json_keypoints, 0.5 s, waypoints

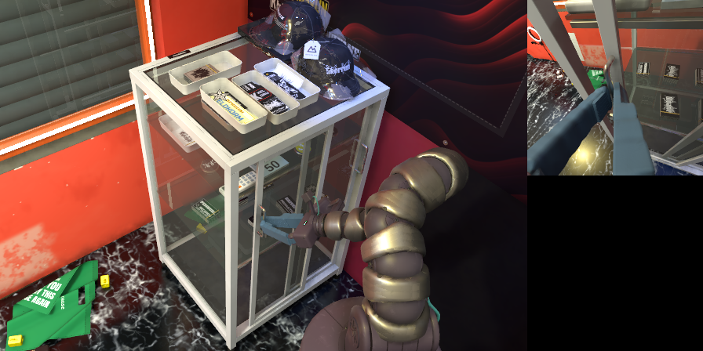R 164 531 245, -36 81 -47, 91 41 0, 7. Camera -498 -210 1417, 47 54 -70, 78 -62 5
{"arm": {"points": [207.2, 434.4, 301.1, 151.7, 525.8, 245.1, 175.9, 536.7, 245.1]}}

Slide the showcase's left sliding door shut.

{"arm": {"points": [138.8, 434.4, 301.3, 84.0, 527.0, 247.1, 102.1, 535.5, 247.1]}}
